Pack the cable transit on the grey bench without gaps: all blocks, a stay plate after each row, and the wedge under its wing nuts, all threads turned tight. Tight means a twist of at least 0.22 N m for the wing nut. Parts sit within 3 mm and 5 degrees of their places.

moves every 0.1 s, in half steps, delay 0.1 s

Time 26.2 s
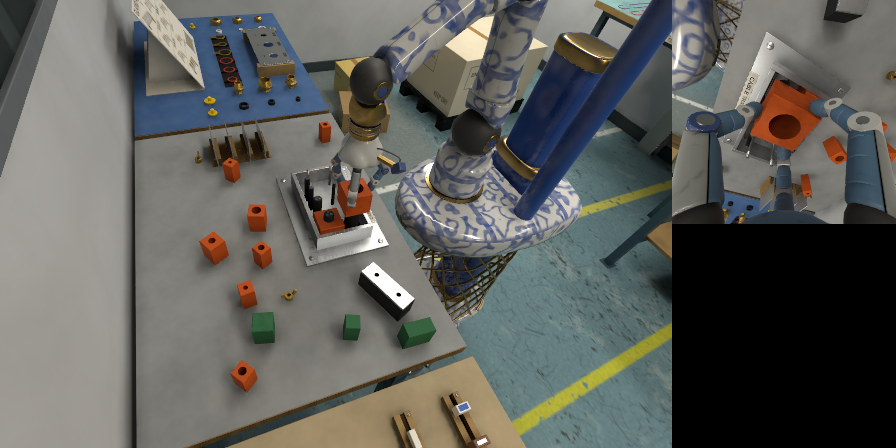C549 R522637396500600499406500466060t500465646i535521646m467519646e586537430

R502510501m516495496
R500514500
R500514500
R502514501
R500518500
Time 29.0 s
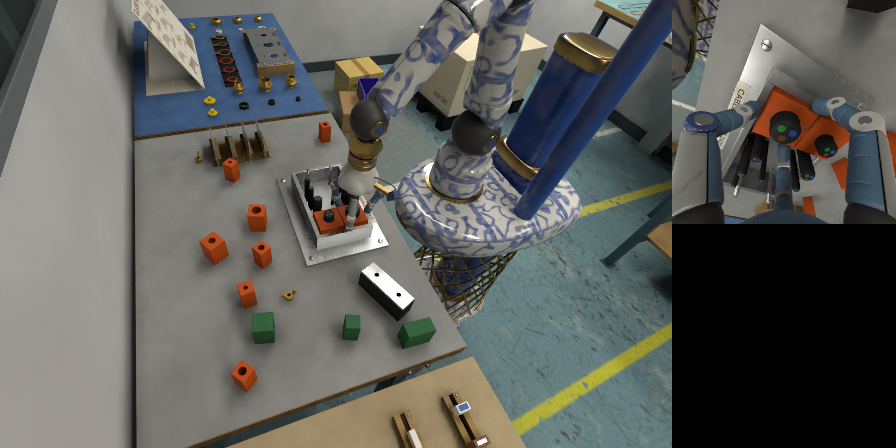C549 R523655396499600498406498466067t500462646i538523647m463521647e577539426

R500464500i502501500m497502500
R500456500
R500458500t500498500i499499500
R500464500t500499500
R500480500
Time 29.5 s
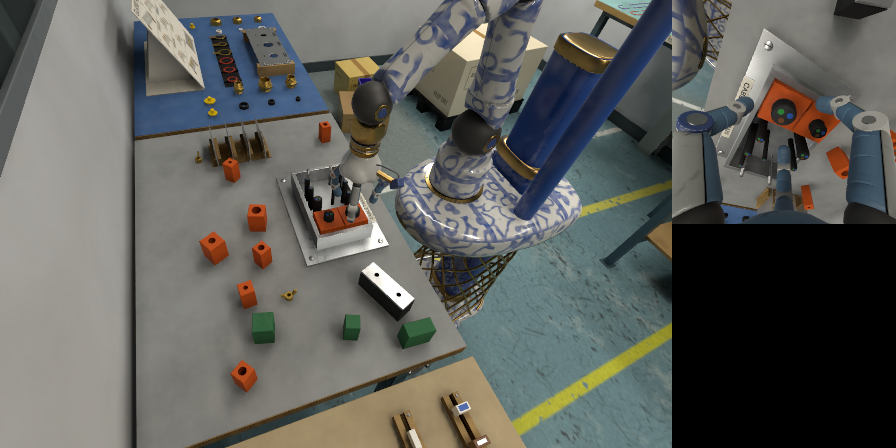C549 R523646396498600498406498466079t500453647i542524647m459524647e583538429

hold
hold
hold
R483500514
R463500530t500503500i498499500m502499500
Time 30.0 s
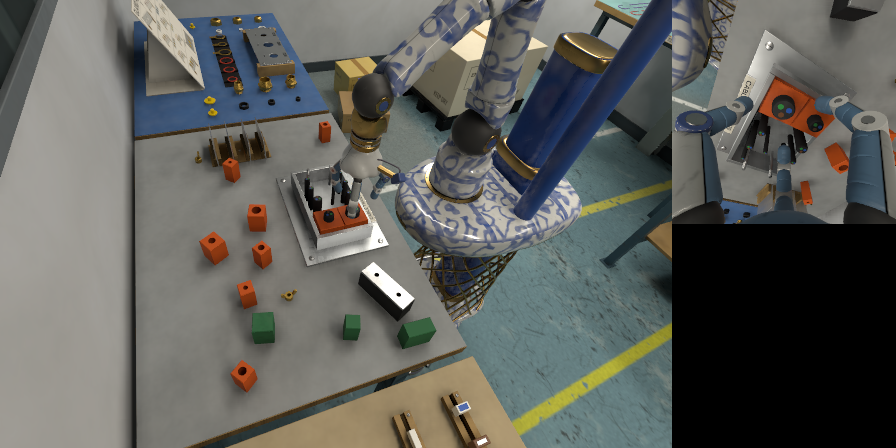C549 R523643396499600498406498466079t500453647i541524647m459524647e584538429

R439500548t500509500i493496500m507496500
R425500561502500501500t500512500i490494500m510494500
R414500569t500512500i489494500m510494500
R410500571501500503500t500513500i489494500m511494500
R410500571503500504500t500513500i489494500m511494500
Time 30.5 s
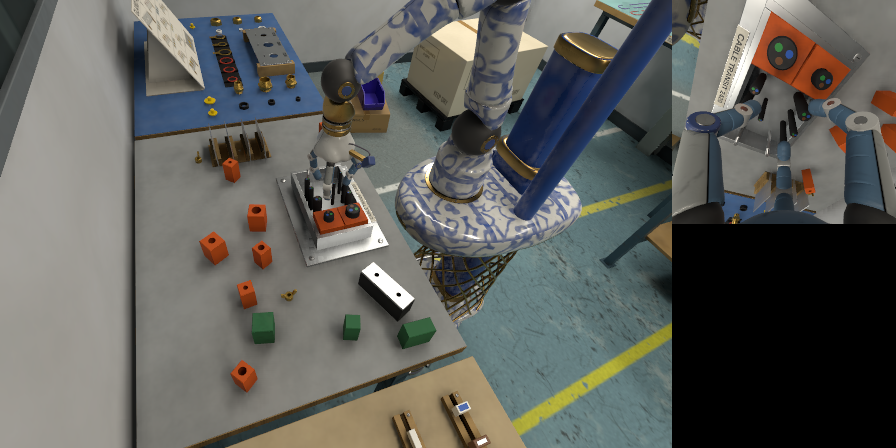C549 R506643409499600498406498466059t500464647i533519647m467519647e574540428

R412500572t500513500i489494500m511494500
R412500572t500506500i491494500m510494500e436526496
R410502571t500504500i495497500m505497500
R411502570503500504500t500502499i498499499m502499499
R410500571t500506498i494497497m505497497
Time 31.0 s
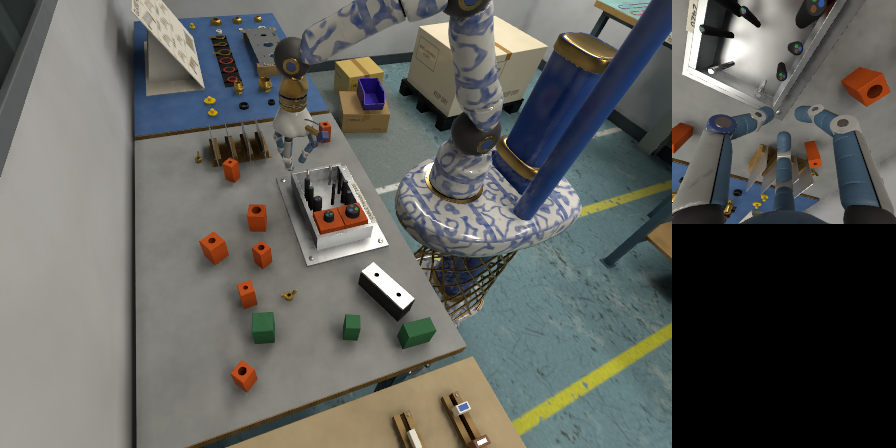C549 R483643427498600498406498466028t500478647i519511647m481511647e557546427

R410500571503502504500t500501500i499499500m502499500
R411502570
R411502570
R411500570501500503500
R410502571503500504500
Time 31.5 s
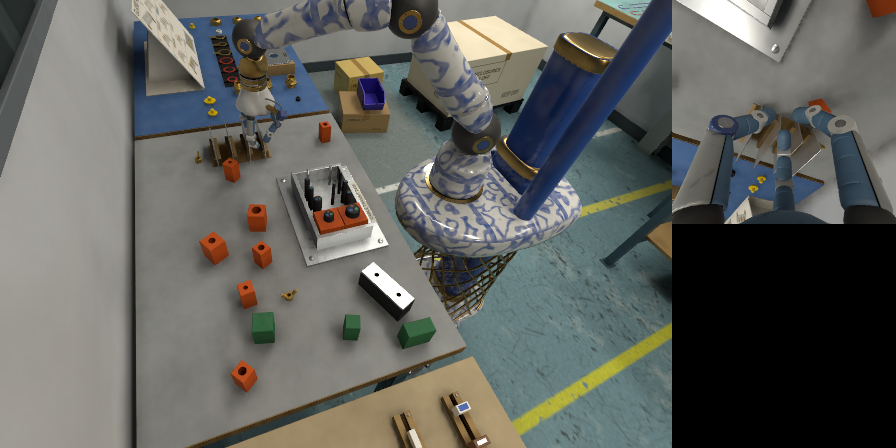C549 R459643446497600500406497466024t500480647i518510647m483510647e537559433

R412504568
R421510559
R437516547500500504500
R462520527
R485522510501500503500
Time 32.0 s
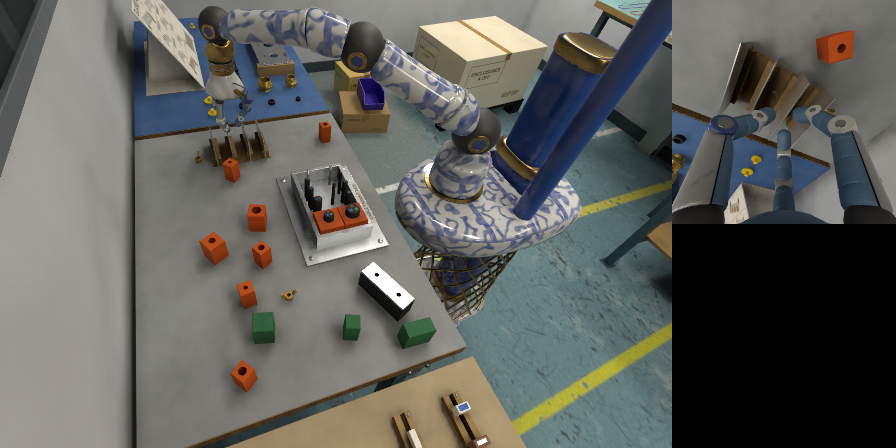C549 R437645463496600501406496466024t500480647i518510647m483510647e519583445

R497516501
R500508500
R500502500
hold
hold
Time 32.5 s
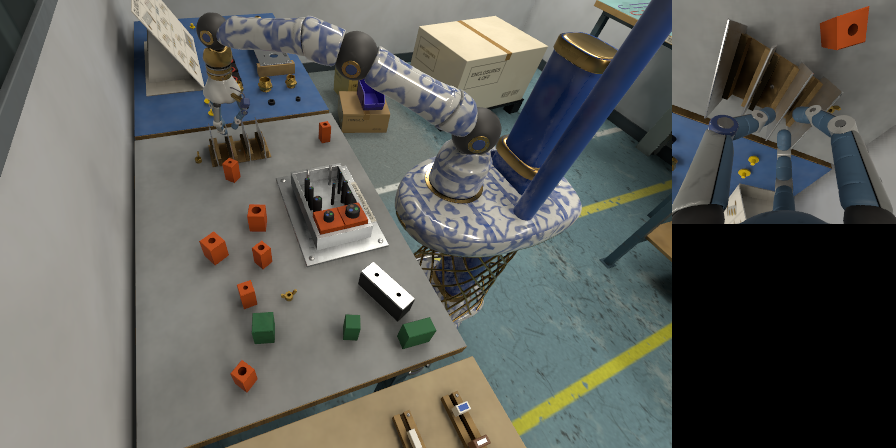C549 R435649465495600501406495466024t500480647i518510647m483510647e518587446

R495516502501502503500
R489532503502502505500t500503500i497499500m503498500
R490536501t500505500i495497500m505497500
R497528501501500503500t500505500
R500516500t500505500i495497500m505497500
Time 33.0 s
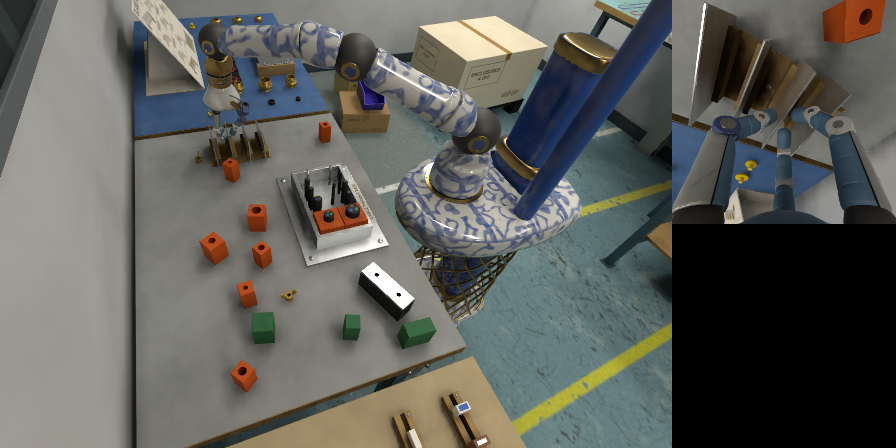C549 R434655465492600502406493467018t500483647i515509647m486508647e517587445

Rt500505500i495497500m505497500
Rt500505500i495497500m505497500
R500500500t500505500i495497500m505497500
Rt500500499i495497499m505497499
Ri494497499m505497499
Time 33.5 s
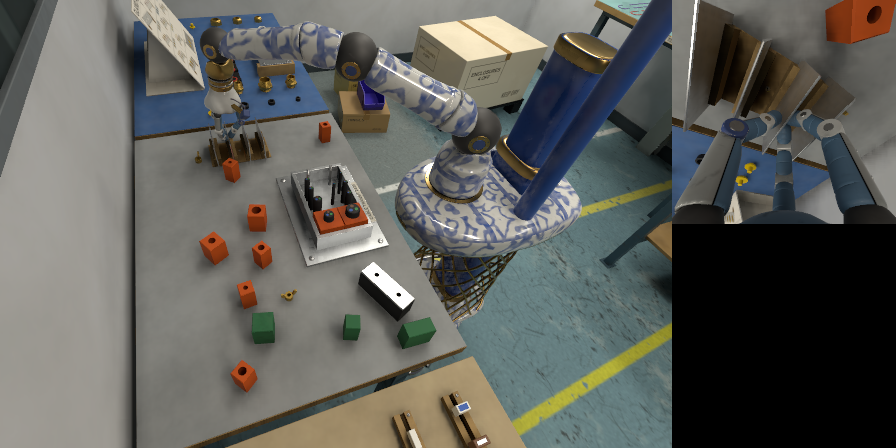C549 R434656465492600502406493467005t500489648i509505647m492505647e517587445

Rt500506497i494496496m506496496
Rt500512495i489493492m511493492
Rt500516493i484491488m516491488
hold
hold
hold
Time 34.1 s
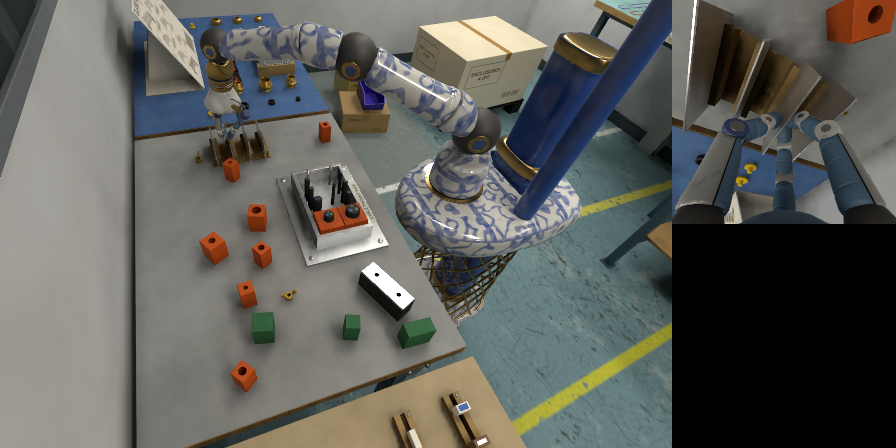C549 R434656465492600502406493467000t500490646i506504646m495504646e517587445

R500480500
R498458499
R500432500501500503500
R504416497500498504500
R520408484500482500500
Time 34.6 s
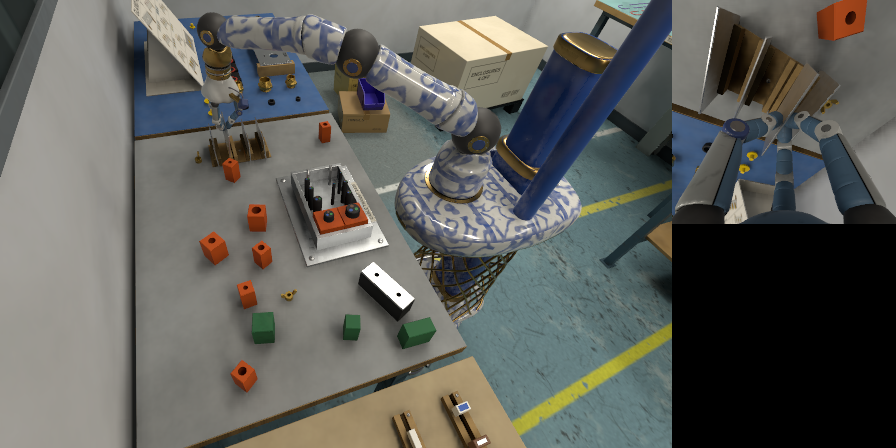C549 R434648465491600502406492467000t500491646i506504646m495504646e518585445

R536414468501464494500
R556440449501454494500
R575470434500450496500
R585486428500450496500
R586494427500452496500
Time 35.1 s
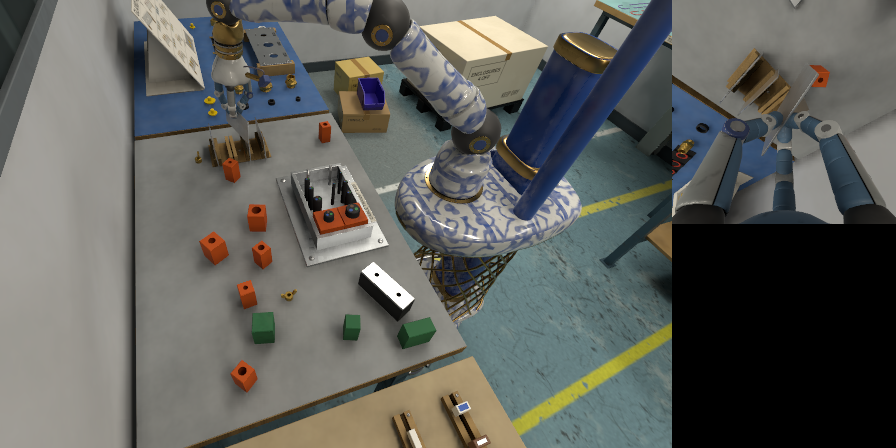C549 R448631453493600500424494436000t500490647i506504646m495504646e529567440

R585498426500452496500
R585498426500452496500
R585498426499452497500
R582498426499452497500
R583498425499452497500
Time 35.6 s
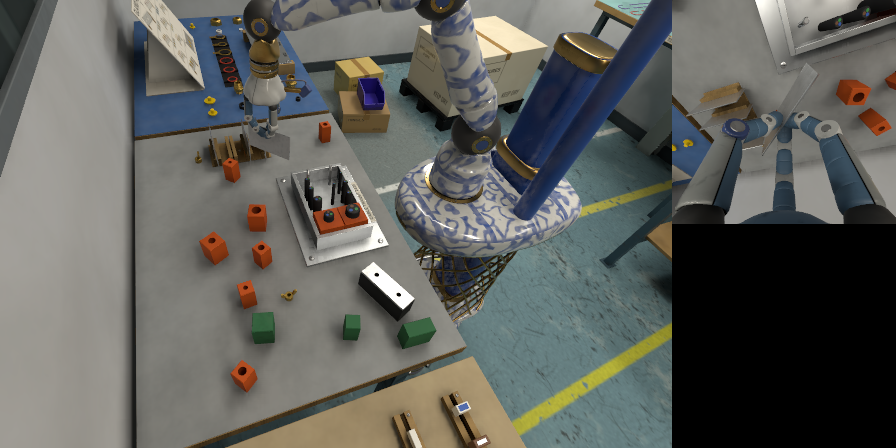C549 R471630433495600497459496409000t500490647i506504646m495504646e550549434

R583498425499452497500
R584498427497452496500
R584496427497452496500
R583498425497452498500
R582498426498454499500
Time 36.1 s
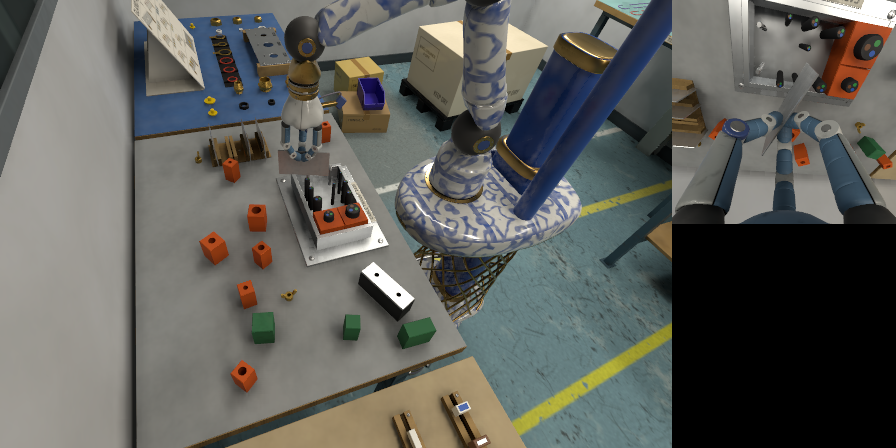C549 R491630415497600495498495400000t500490647i506504646m495504646e568541431

R574502433498456499500
R562504445498464499500
R538510464498478499500
R516514484498490499500
R503514495
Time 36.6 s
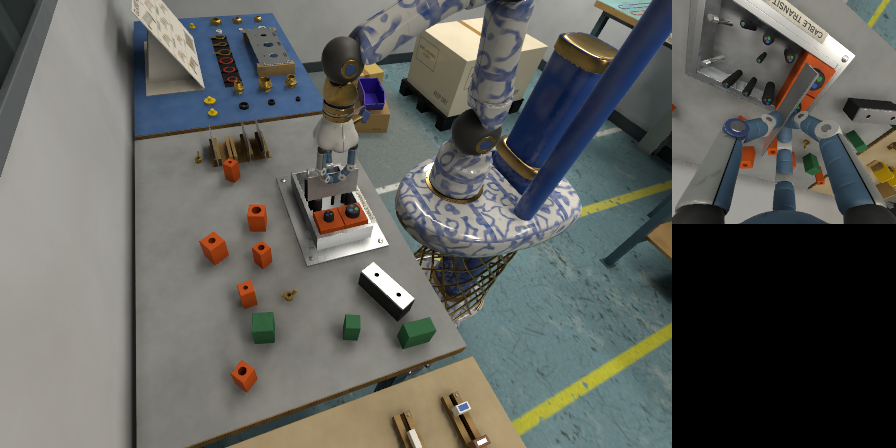C549 R509632400499600494533495406000t500490647i506504646m495504646e579538430

R500508500
hold
hold
hold
R501500498508500502500
R505504496515502506500
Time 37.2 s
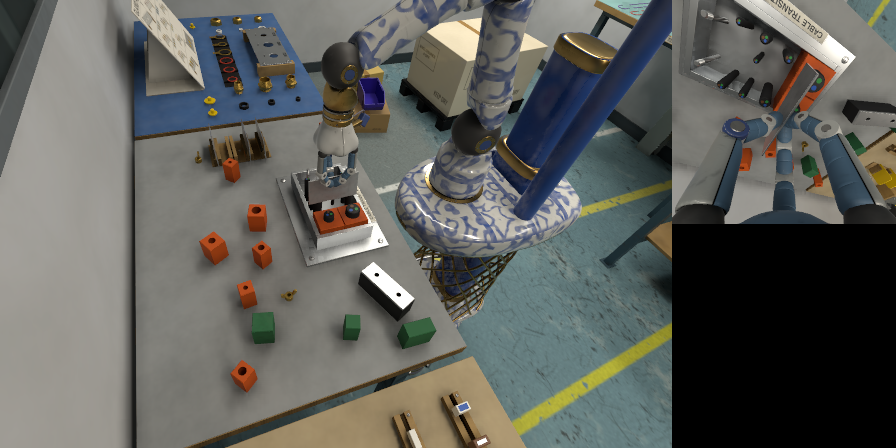C549 R509634399499600493534494406000t500490647i506504646m495504646e578539430

R513508498513502514500
R520510502508502518500
R520514504502502517500
R516520504498502515500
R510522503497500510500
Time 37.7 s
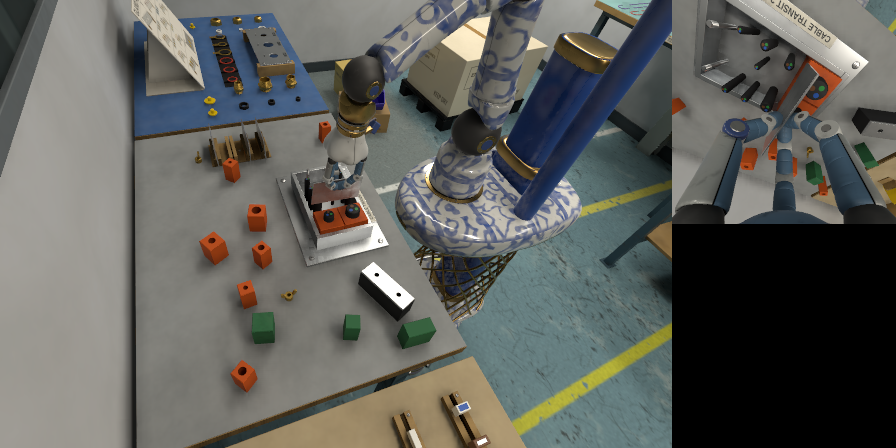C549 R512637400487599502532506406000t500490647i506504646m495504646e584538430

R505524503497500505500
R502522501
R500518500
R505512503
R507506504501500498500
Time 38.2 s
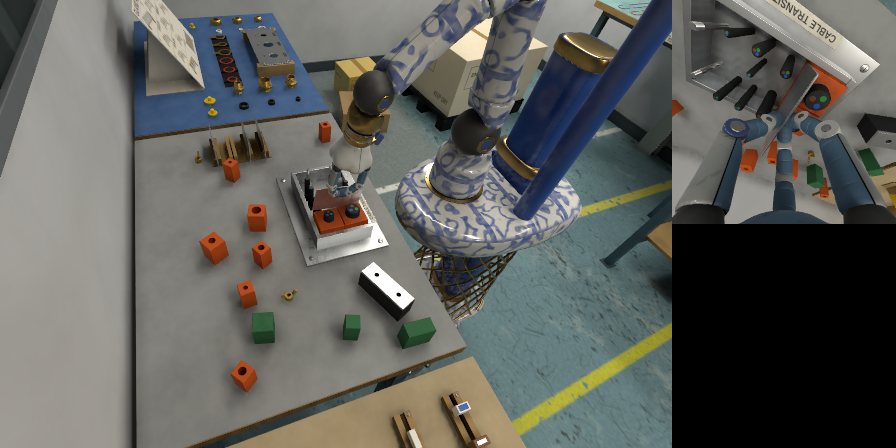C549 R513643400482598500531506405000t500490647i506504646m495504646e585538431

R503504502501500494500
R497506498501500489500
R492510498502500488500
R492512498505500487500
R493514496504500489500
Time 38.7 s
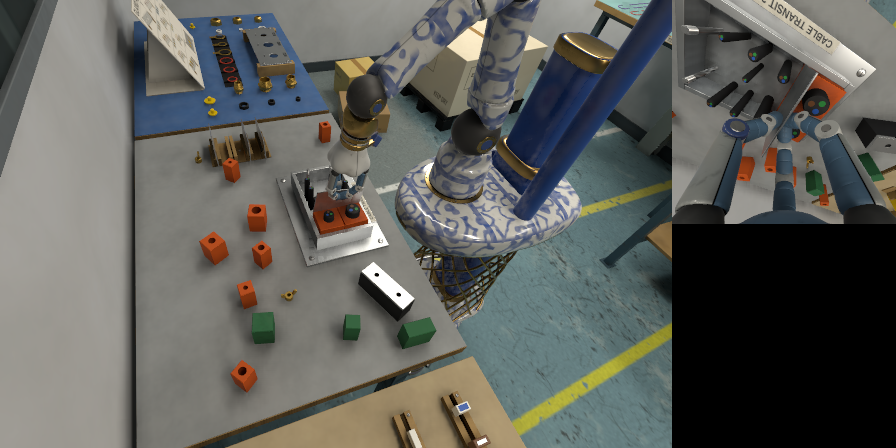C549 R513645400489599501532505405000t500490647i506504646m495504646e581538429

R493518496500500491500
R496520500
R497518501
R500512500
R501506498
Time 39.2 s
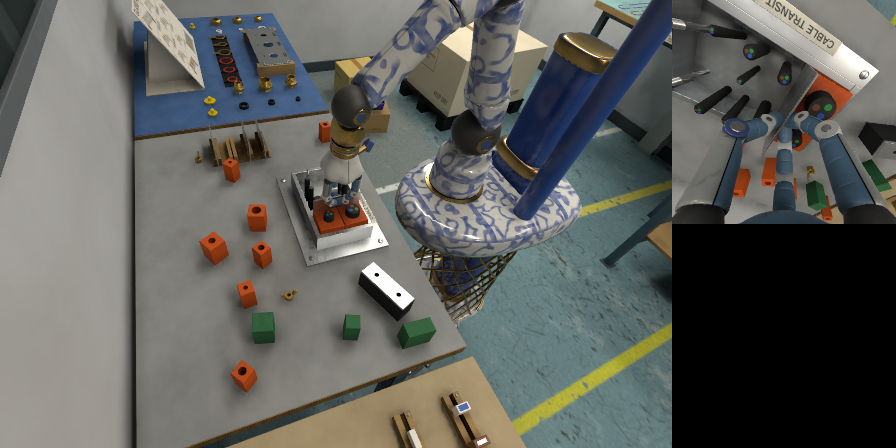C549 R512650400496600503532504405000t500490647i506504646m495504646e573540428

R500502500
hold
hold
R500498500
Rt500510495i489493493m511493493
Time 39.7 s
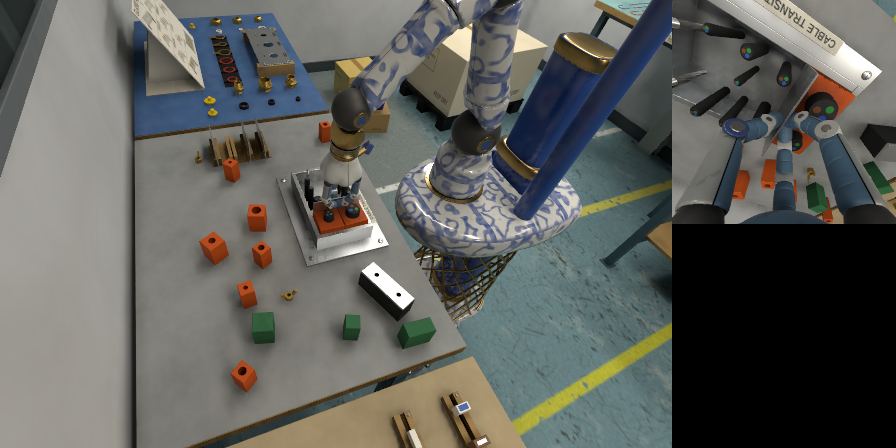C549 R512651400495600503532504405000t500490647i506504646m495504646e572540427

Rt500503499i496498498m504498498
R500498500t500499500i501500500m499500500
Rt500499500i501501500m499501500
Rt500499499i501501499m498501499
R500496500t500498499i502501499m498501499
R500494500t500496500i505503500m495503500
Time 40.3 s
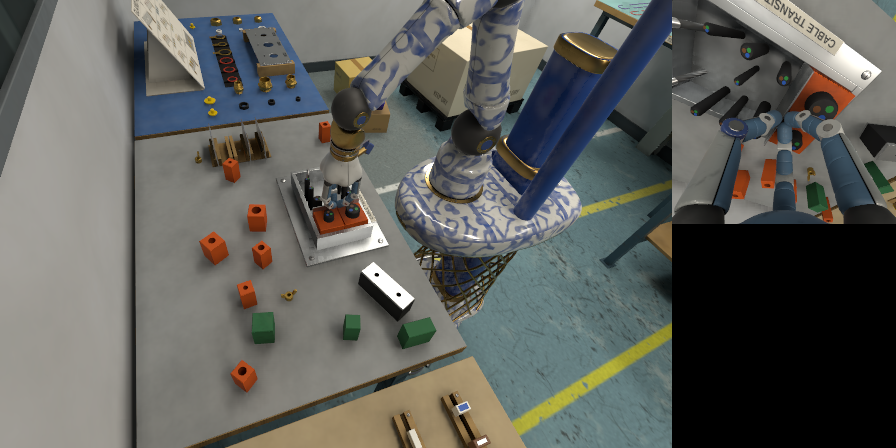C549 R512651400495600503532504405003t500489647i508505646m493505646e573540427

R500484500m495502501
R500474500t500498500i504502501
R500466500
R500466500m498501500
R500478500
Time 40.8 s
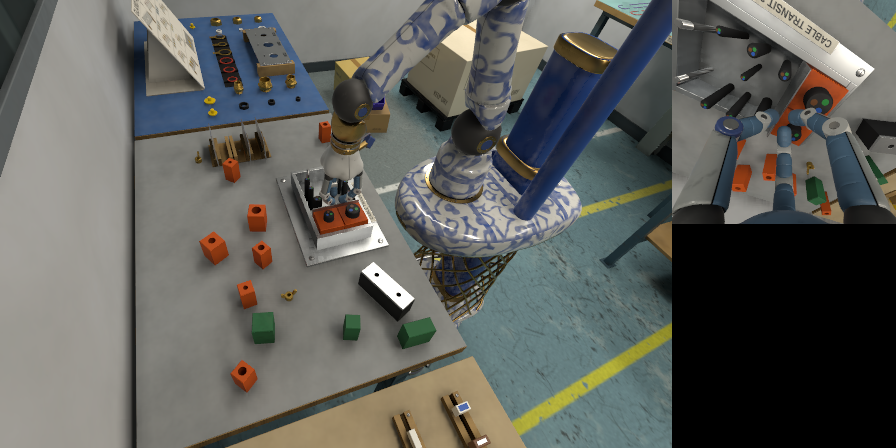C549 R512646400495600503532504405013t500485647i512507646m488507646e576539428

R500492500
hold
hold
R480500491500494500500
R455500482500490500500t500497500i503502500m498501500
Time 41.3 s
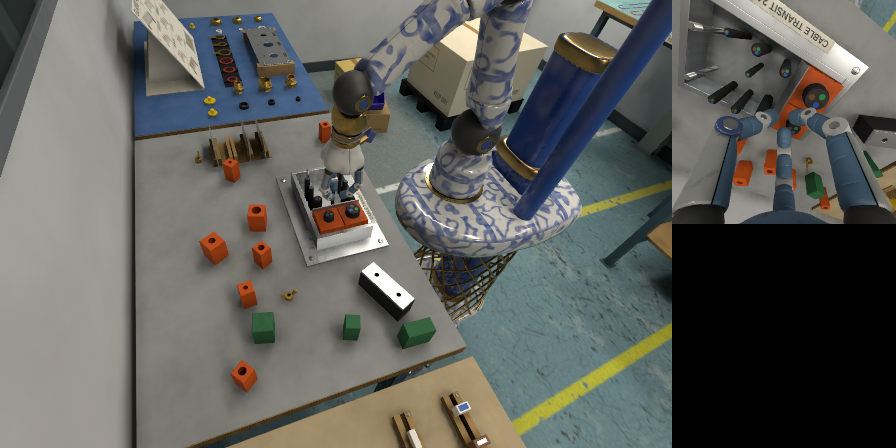C549 R512643399495600503532504405014t500485647i513507647m487508646e577539429

R429502472500486500500t500491500i508504500m493504500
R412502465500482500500t500486500i512507500m488507500
R400502458500480500500t500483500i515509500m485509500
R395500458497478501500t500483500i516509500m484509500
R395500458497478501500
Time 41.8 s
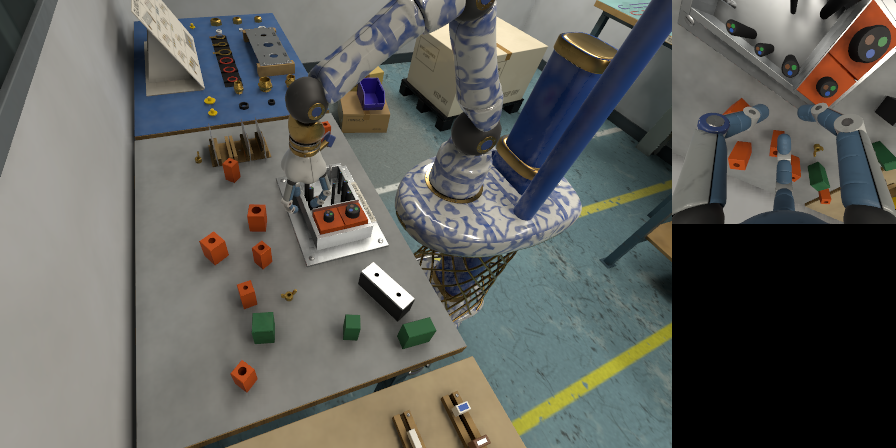C549 R490643390496600502547504412044t500469647i525515647m475515646e559545424

R393500457499478502500i507504500
R394502455498478503500
R393502457498478503500
R393504457498478503500
R396510456499478502500
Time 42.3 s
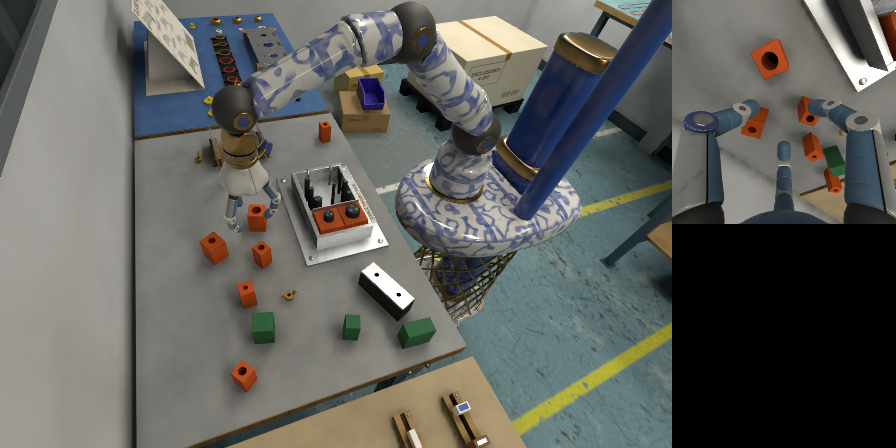C549 R462643379496600500564503423063t500460647i534520647m466520646e536562417

R413524463498480503500
R435538473498484503500
R465536485498490503500
R487528495499496502500
R497516501
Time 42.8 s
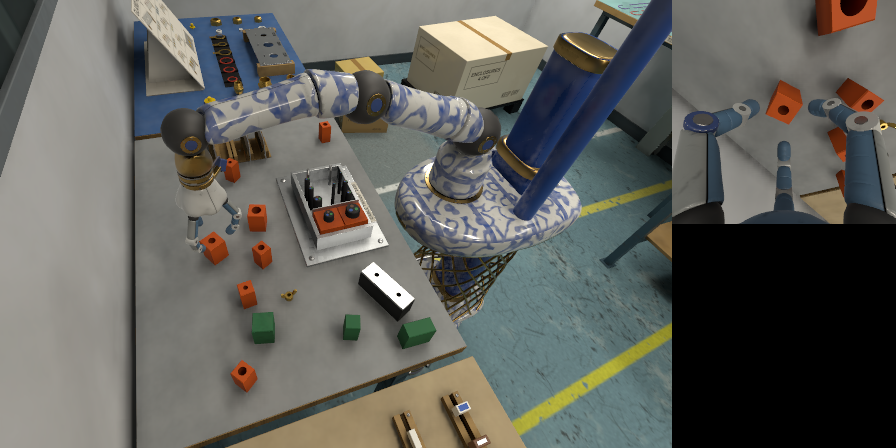C549 R445650372496600498574502433064t500460647i534520647m466520646e521588408

R500508500
R500504500
hold
hold
hold
R500514500500496500500
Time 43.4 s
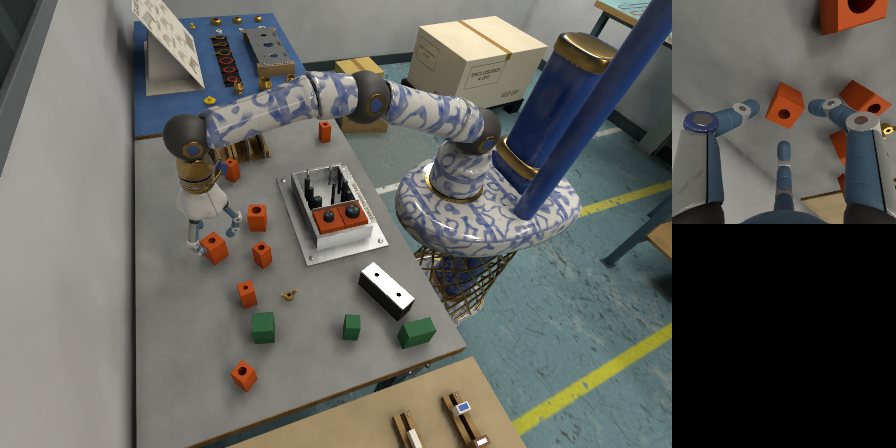C549 R445652372495600498574502433064t500460647i534520647m466520646e521589408

R500528500500492500500t500503500i498499500m502499500
R500532500t500505500i496497500m504498500
R501526498499496502500t500505500
R501516498t500505500i496498500m504498500
R500504500500500500500t500505500i496498500m504498500
